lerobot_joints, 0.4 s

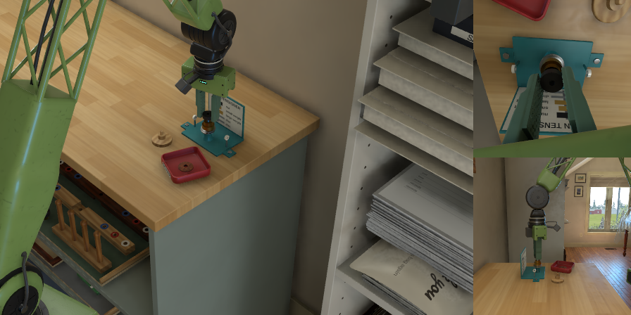R joints 5 25 121 0 34 170, 684 -54 63, 0 0 -100, -9 100 0, 25. Torso joints 470. Camera -538 -833 1130, 67 39 -63, 52 -86 3
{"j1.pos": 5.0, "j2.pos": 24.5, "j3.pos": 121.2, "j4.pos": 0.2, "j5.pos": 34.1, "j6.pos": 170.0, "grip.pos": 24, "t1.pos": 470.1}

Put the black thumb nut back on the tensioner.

{"j1.pos": 5.0, "j2.pos": 24.6, "j3.pos": 121.3, "j4.pos": 0.1, "j5.pos": 33.9, "j6.pos": 158.9, "grip.pos": 38, "t1.pos": 470.1}
